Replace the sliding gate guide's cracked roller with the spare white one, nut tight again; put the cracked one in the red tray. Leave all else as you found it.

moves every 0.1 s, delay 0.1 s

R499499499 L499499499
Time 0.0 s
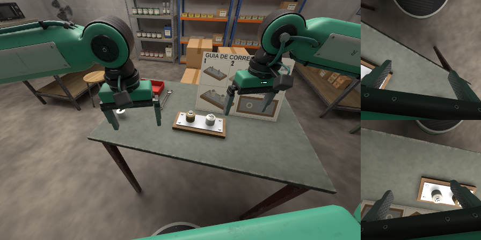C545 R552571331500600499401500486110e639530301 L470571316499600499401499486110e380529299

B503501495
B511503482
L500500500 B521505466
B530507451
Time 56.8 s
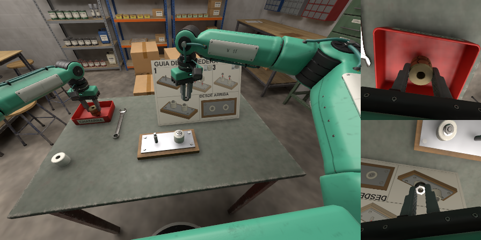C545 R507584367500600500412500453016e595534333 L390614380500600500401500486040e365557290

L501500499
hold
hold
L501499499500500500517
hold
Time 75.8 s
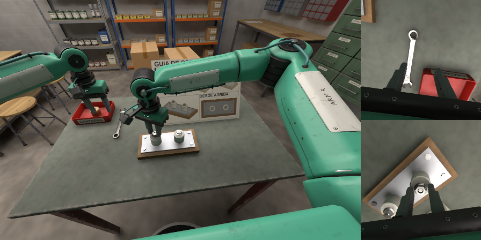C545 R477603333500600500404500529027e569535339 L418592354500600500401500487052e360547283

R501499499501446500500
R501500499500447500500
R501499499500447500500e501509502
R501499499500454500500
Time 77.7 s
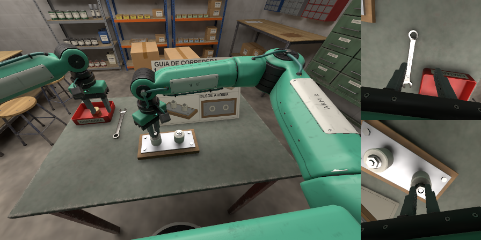C545 R477603333500600500432500426016e569541340 L418592354500600500401500487052e360547283

R501499499500552500500
R501499499500553500500
R501499499500554500500
R501499499500554500500
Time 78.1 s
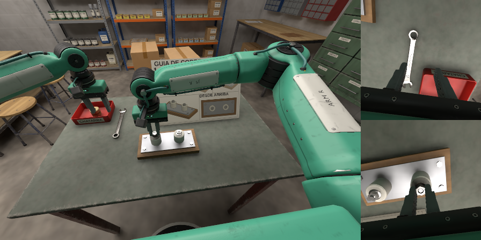C545 R477603333500600500400500495016e569536339 L418591354500600500401500487052e360547283

R501499499500554500500e497490498
R500499499500554500500
R500499499500554500500
R500499499500554500500
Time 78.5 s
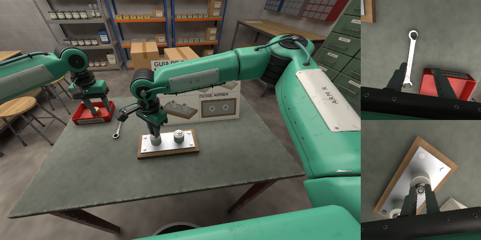C545 R477603333500600500427500568016e568533338 L418592354500600500401500487052e360547283

R500499499500554500500e498489497
R499499499500553501500
R499499499500554501500
R499499499500554500500
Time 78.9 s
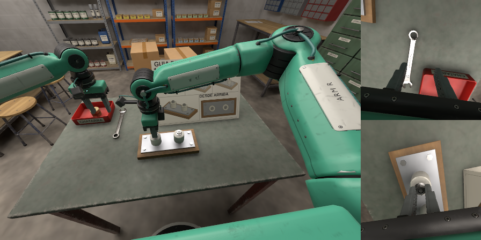C545 R477603333500600500509500600016e567527337 L418592354500600500401500487052e360547283

R499499499500553500500e496487496
R499499499500553501500
R499499499500554501500
R499499500500554500500
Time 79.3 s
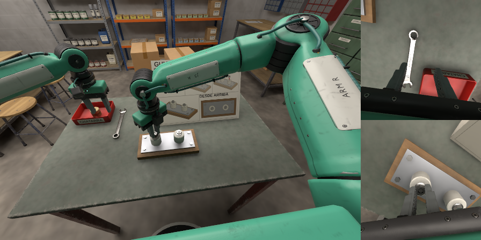C545 R477603333500600500571500571016e566523335 L418592354500600500401500487052e360547283

R499499500500554500500e494485494
R499499500500554501500
R499499500500554500500
R499499500500553500500
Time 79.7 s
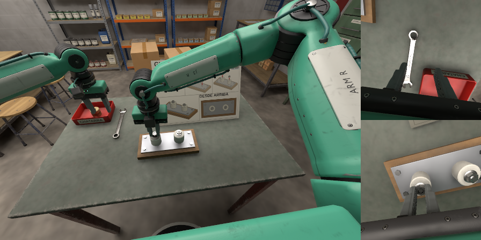C545 R477603333500600500600500498016e564516333 L418592354500600500401500487052e360547283

R499499499500554500500e491482491
R499499499500554500500
R499499499500554500500
R500499499500545500500
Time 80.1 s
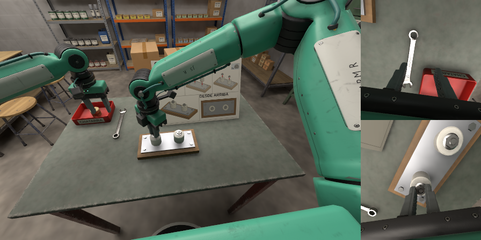C545 R477603333500600500560500420016e560507327 L418592354500600500401500487052e360547283

R500499499500525500500
hold
hold
R500499499500499501511
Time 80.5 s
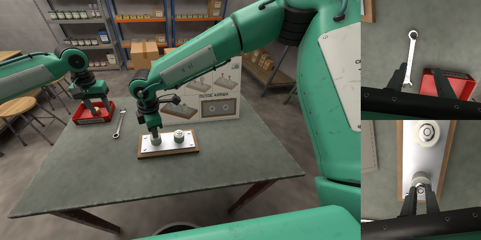C545 R477603333501600500540500409016e559504326 L418592354500600500401500487052e360547283

hold
hold
hold
R502499499500498500500
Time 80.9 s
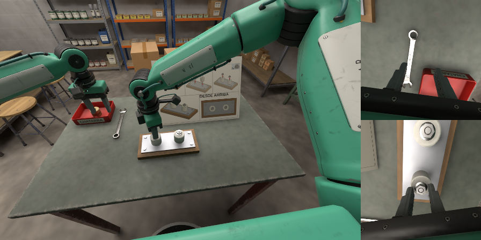C545 R477603333500600500541500409027e559505326 L418592354500600500401500487052e360547283

R502499499500482500500
R501499499501461500500
R501500499501449500500
R502500499500446500500
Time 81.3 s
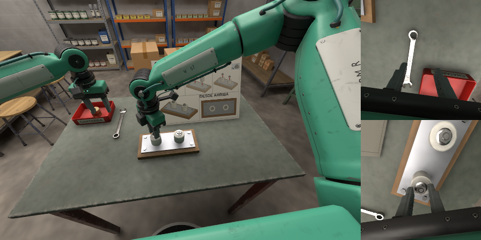C545 R477603333500600500572500431027e561508328 L418592354500600500401500487052e360547283

R502499500500446500500
R501499499501446500500
R501499499501447500500e504515507
R501499499500446500500
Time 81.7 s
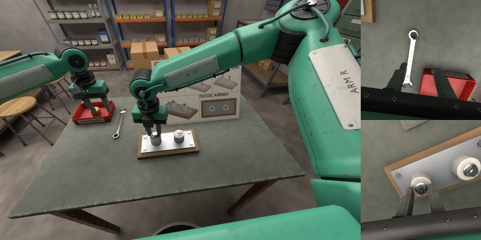C545 R477603333500600500599499514027e565517333 L418592354500600500401500487052e360547283

R501499499500446500500
R501500500500446501500
R501500500500446501500e504514505
R501499499501446500500
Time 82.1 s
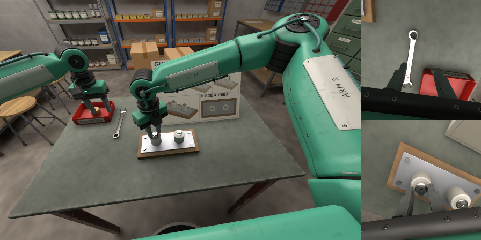C545 R477603333500600500566500575027e566523335 L418592354500600500401500487052e360547283

R501499499501447500500
R501499499500446500500
R502500499500447500500
R502499499500446501500e502511503
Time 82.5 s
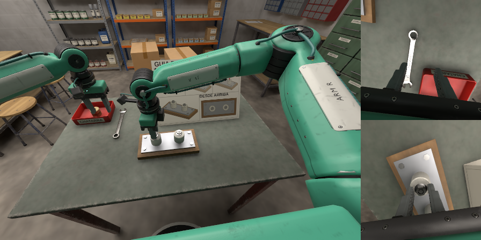C545 R477603333501600500492500600027e568528337 L418592354500600500401500487052e360547283

R501499499500446501500
R501499499501446500500
R501500499501447500500
R501499499500446500500
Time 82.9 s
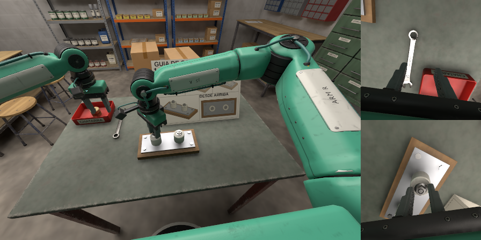C545 R477603333500600500417500555027e569534338 L418592354500600500401500487052e360547283

R502500500500446500500e501509502
R501499500500446500500
R501499499501446500500
R501500499501447500500
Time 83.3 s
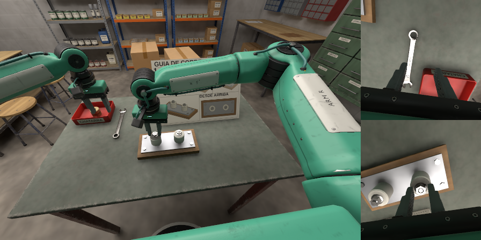C545 R477603333500600500403500477027e569538339 L418592354500600500401500487052e360547283

R501499499500447500500
R501499499500448500500e499506501
R501499499500464500500
R501499499500486500500
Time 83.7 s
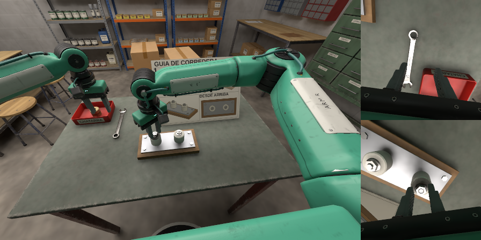C545 R477603333500600500437500422027e569540340 L418592354500600500401500487052e360547283

hold
hold
R501499499500500500473
hold
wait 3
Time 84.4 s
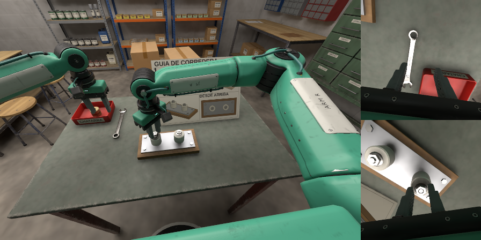C545 R477603333500600500442500419027e569540340 L418592354500600500401500487052e360547283

hold
R501499500501502500500
R501499500501518500500
R501499500500539500500
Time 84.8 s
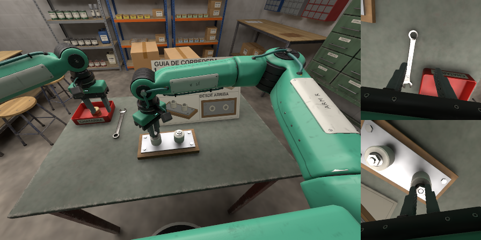C545 R477603333500600500441500419016e569540340 L418592354500600500401500487052e360547283

R501499499500551500500
R501499499500554500500
R501499499500554500500e499490498
R501499499500554500500
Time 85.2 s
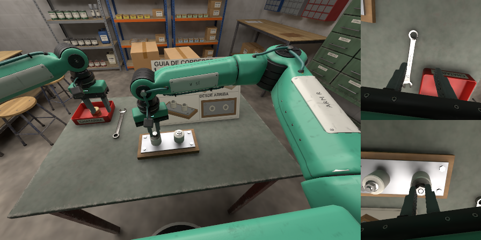C545 R477603333500600500403500474016e569538339 L418592354500600500401500487052e360547283

R501499499500554500500
R501499499500554500500
R501499499500554500500
R501499499500554500500e498490498
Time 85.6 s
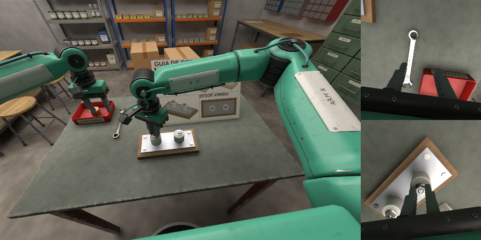C545 R477603333500600500420500560016e569533338 L418592354500600500401500487052e360547283

R501499499500553500500
R500499499500553500500
R500499499500554500500e497490497
R500499499500554501500
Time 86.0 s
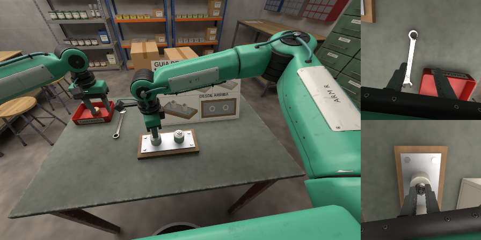C545 R477604333501600500478500598016e568530337 L418592354500600500401500487052e360547283

R500499499500554501500
R500499499500554500500e496487496
R500499499500554500500
R500499499500553501500
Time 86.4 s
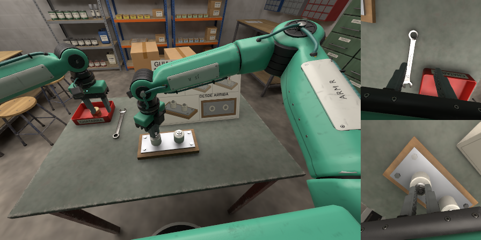C545 R477604333501600500564499577016e566523335 L418592354500600500401500487052e360547283

R500499499500554501500e496487495
R500499499499554500500
R500499499499554500500
R500499499500554500500e493485493
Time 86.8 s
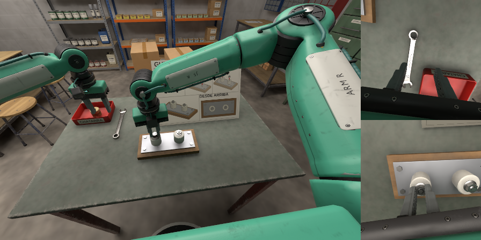C545 R477604333501600500600500508016e564517333 L418592354500600500401500487052e360547283

R500499499500554500500
R500499499500554500500
R500499499500554500500
R500499499500553500500e489482490
